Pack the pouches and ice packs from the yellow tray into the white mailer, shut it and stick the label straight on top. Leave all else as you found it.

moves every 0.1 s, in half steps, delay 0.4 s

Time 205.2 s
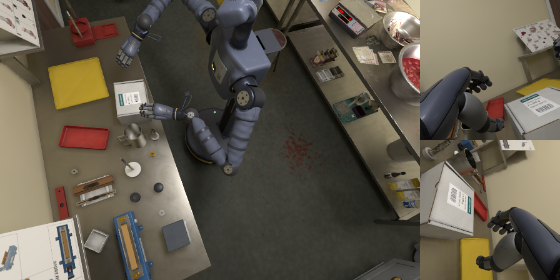C569 R420747445449585491482479404060t515509624i521584625m504584625r487585622l473587609e484705543 L455747377428564527569571515070t515495624i521411626m504411625r487410622l473410609e557748305

hold
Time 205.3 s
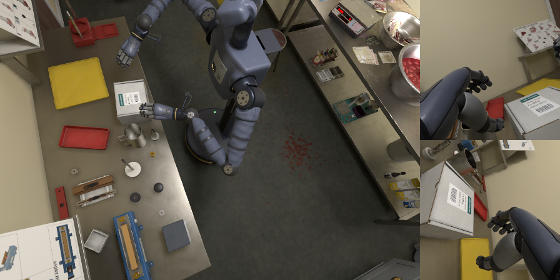C569 R420747445449585491482479404060t515509624i521584625m504584625r487585622l473587609e484705543 L455747377428564527569571515070t515495624i521411626m504411625r487410622l473410609e557748305

done
